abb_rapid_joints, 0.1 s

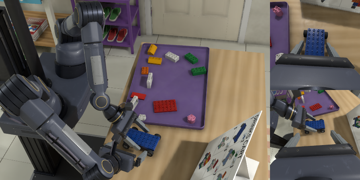R joints 42 32 8 92 31 73 51, 449 -308 120, 15 81 -57, 98 -19 0, 110. L joints -52 66 1 95 82 -40 124, 465 -191 31, 69 -13 -71, -19 -98 0, 80. Torso joints 517. Base. Camera 691 -958 1093, -21 68 -71, 97 22 -7
T_ROB_R: MoveAbsJ [41.9,31.8,7.8,91.6,30.8,72.6,50.5], vmax, fine, tool0;
T_ROB_R: g_MoveTo 110.0;
T_ROB_L: MoveAbsJ [-52.1,66.3,0.8,95.0,82.0,-39.7,124.4], vmax, fine, tool0;
T_ROB_L: g_MoveTo 79.7;
Set_torso [516.8];
Set_base [0.0,0.0,0.0];

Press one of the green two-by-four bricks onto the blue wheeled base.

T_ROB_L: MoveAbsJ [-52.1,65.2,1.1,95.2,83.0,-39.8,123.1], vmax, fine, tool0;
Set_base [0.2,-0.1,0.0];
